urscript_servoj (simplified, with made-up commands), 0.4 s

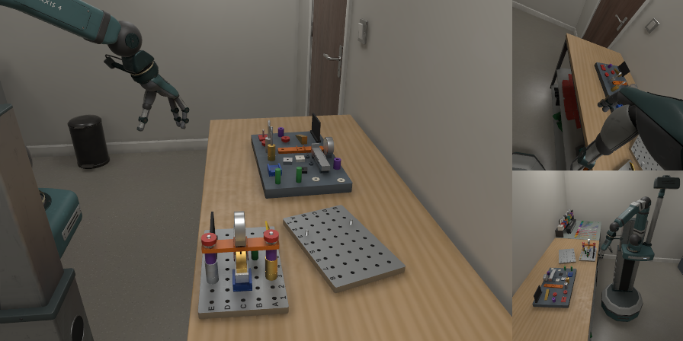R joints 50 -10 130 34 0, 310 -279 222, -12 15 -98, 63 -76 -19, 96, tips 15 -12 123, 21 106 124, 4 106 125. Torso joints 620. Base. Camera -684 -453 596, 88 -6 -46, -8 -100 -2
servoj([0.8794, -0.1761, 2.2719, 0.5936, 0.0001])
rq_move(0)
set_thumb([0.015, -0.012, 0.123])
set_index([0.021, 0.106, 0.124])
set_middle([0.004, 0.106, 0.125])
set_torso([0.620])
set_base([0.000, 0.000, 0.0000])

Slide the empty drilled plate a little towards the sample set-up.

set_base([-0.097, 0.000, 0.0007])
